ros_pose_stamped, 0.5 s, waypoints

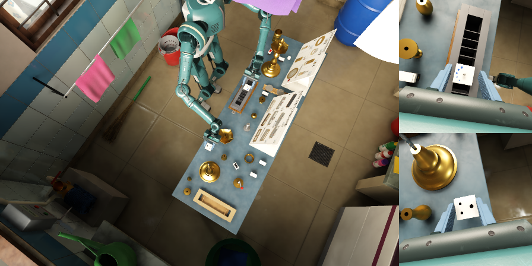R 406 -674 831, 0 -53 -85, -100 -1 1, 44. L 439 -132 845, -1 -50 -86, -100 2 0, 56. Base. Camera 641 -1022 2437, -20 24 -95, 87 49 -6
right_pose: {position: {x: 0.4060, y: -0.6739, z: 0.8306}, orientation: {x: 0.684, y: -0.677, z: 0.192, w: 0.195}}
right_gripper: {position: 0.0439}
left_pose: {position: {x: 0.4387, y: -0.1323, z: 0.8450}, orientation: {x: 0.675, y: -0.690, z: 0.184, w: 0.185}}
left_gripper: {position: 0.0560}
base: {forward: 0.0000, left: 0.0000, turn_left: 0.000}

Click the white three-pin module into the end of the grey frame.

right_pose: {position: {x: 0.4402, y: -0.6141, z: 0.8789}, orientation: {x: 0.846, y: -0.457, z: 0.241, w: 0.131}}
right_gripper: {position: 0.0380}
left_pose: {position: {x: 0.4025, y: -0.1317, z: 0.9818}, orientation: {x: 0.674, y: -0.691, z: 0.184, w: 0.185}}
left_gripper: {position: 0.0610}
base: {forward: 0.0001, left: -0.0001, turn_left: 0.000}
